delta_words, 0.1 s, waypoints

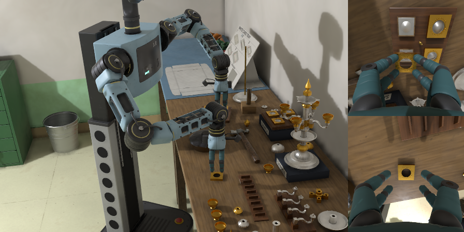R 112 902 1374, 0 100 0, -12 0 -99, 60, tips 19 -38 131, 19 38 131, -19 38 131, -19 -38 131. L 180 885 1868, 0 100 0, 19 0 98, 29, tips 19 22 130, 19 -23 131, -19 -23 131, -19 22 130. Base. Camera 967, -3 45 89, 100 6 0

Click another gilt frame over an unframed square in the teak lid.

R away 1 tipaway 0 close 1t500500500i500500500m500500500r500500500 L right 1 down 26 close 14t500471486i500542474m500542474r500459475 B500500500
